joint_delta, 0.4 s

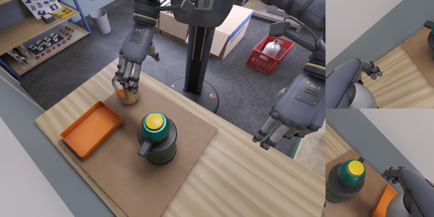R joints 101 21 -82 90 65 -93 75, 601 -49 351, -1 0 -100, 99 -15 -1, 96, tips 15 -25 116, 21 114 119, 4 115 120, -13 115 117, -28 112 97. L joints 86 47 -62 78 74 -78 12, 663 292 344, 0 0 -100, -96 28 0, 74, tips 15 -3 125, 24 -91 126, 6 -93 125, -10 -40 65, -21 -39 59. Torso joints 700. Base. Camera 901 138 701, -49 -23 -84, -34 94 -6

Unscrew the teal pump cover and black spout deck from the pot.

R471351472247450557474500t500502502i500500500m500499500r500500500l500500500 L500500500500501500500501t500501500i500499500m500500500r500500501l500500501 B500500500
